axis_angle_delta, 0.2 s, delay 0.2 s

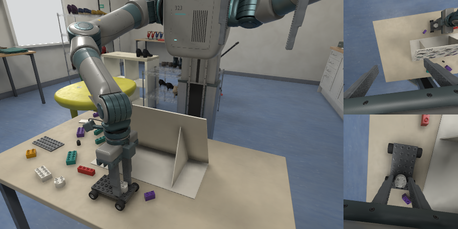R 674 -6 789, 0 0 -100, -100 0 0, 42. L 551 287 1215, 0 0 -100, 0 -100 0, 128. Base. Camera 1050 301 1249, -84 -34 -42, -39 92 3

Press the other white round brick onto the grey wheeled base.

right position: 0.7 -3.7 4.7; rotation: -0.02 -0.02 -1.00 4.9; gripper: 5.0
left position: 0.0 0.0 0.0
base: 0.0 0.0 0.0
